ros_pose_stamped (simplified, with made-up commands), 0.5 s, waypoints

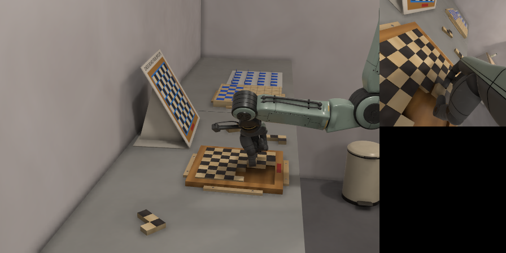R 435 116 37, -19 -10 -98, 50 -87 0, 12, tips 23 34 129, 24 77 131, 8 54 76, -13 51 67. Base. Camera -308 1290 660, 62 -71 -34, -76 -66 0
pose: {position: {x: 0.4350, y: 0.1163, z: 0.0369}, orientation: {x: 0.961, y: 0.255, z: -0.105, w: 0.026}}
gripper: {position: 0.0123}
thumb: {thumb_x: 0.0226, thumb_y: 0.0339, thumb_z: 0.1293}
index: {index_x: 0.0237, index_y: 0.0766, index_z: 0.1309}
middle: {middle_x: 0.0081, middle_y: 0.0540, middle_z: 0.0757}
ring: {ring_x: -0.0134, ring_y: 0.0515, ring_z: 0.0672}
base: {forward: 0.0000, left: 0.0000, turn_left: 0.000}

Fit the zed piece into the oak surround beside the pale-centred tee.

pose: {position: {x: 0.4352, y: 0.1168, z: 0.0356}, orientation: {x: 0.961, y: 0.255, z: -0.104, w: 0.026}}
gripper: {position: 0.0000}
thumb: {thumb_x: 0.0241, thumb_y: 0.0498, thumb_z: 0.1219}
index: {index_x: 0.0263, index_y: 0.0617, index_z: 0.1230}
middle: {middle_x: 0.0081, middle_y: 0.0540, middle_z: 0.0756}
ring: {ring_x: -0.0133, ring_y: 0.0507, ring_z: 0.0677}
